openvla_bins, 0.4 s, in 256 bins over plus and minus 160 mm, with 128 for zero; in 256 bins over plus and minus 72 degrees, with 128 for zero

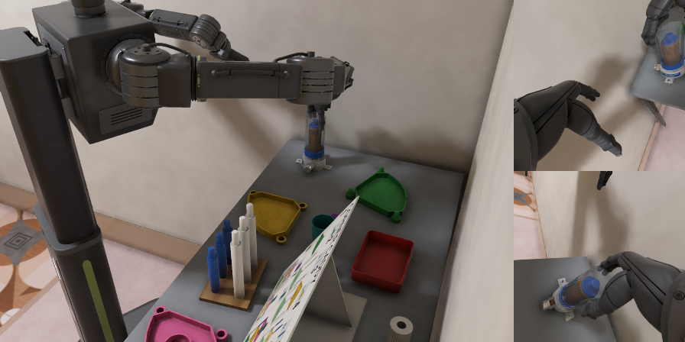R 172 -145 1391, 4 84 54, -23 -52 82, 67, tips 13 0 105, 20 80 105, 5 80 106, -8 34 50, -19 35 45. L -50 -266 1469, 3 83 56, -82 34 -46, 81, tips 13 11 103, 20 -89 104, 5 -89 105, -9 -34 56, -18 -32 50. Base. Camera 810, -3 -83 -55

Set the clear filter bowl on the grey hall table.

127 129 128 129 171 157 212 128 128 128 128 128 128 128 126 128 128 128 131 128 128 130 128 128 129 128 128 128 255 128 128 128 128 128 128 128 128 128 128 128 128 128 128 128 128 128 128
